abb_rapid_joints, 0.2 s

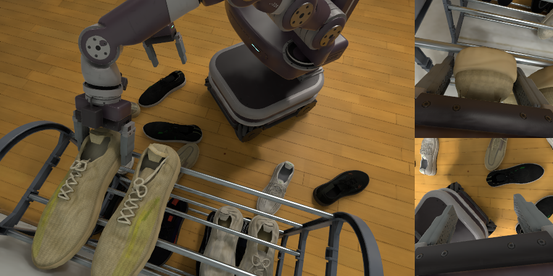R joints -11 26 14 105 35 39 108, 421 -35 455, -6 36 -93, 81 -53 -25, 94. L joints -2 53 -10 67 145 -50 -115, 681 266 580, 42 43 -80, -71 71 1, 94. Torso joints 205. Camera 574 552 1063, -20 -40 -90, -89 45 0
T_ROB_R: MoveAbsJ [-11.3,26.1,14.3,105.4,35.1,38.7,108.1], vmax, fine, tool0;
T_ROB_R: g_MoveTo 94.0;
T_ROB_L: MoveAbsJ [-2.0,52.8,-10.3,66.8,144.8,-49.7,-115.1], vmax, fine, tool0;
T_ROB_L: g_MoveTo 94.0;
Set_torso [205.2];

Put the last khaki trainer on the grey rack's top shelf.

T_ROB_L: MoveAbsJ [-2.0,52.7,-10.2,66.9,144.6,-49.7,-115.0], vmax, fine, tool0;
